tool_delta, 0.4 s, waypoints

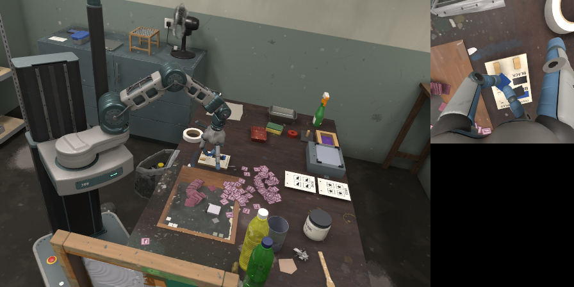R 84 943 1283, -9 99 11, 93 5 37, 12, tips 0 -16 157, 113 0 147, 0 15 158, -112 0 148. Camera 1006, 7 57 82, 99 -12 0

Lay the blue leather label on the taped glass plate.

R419437485502500472488t500503498i501500500m500495498r499500500
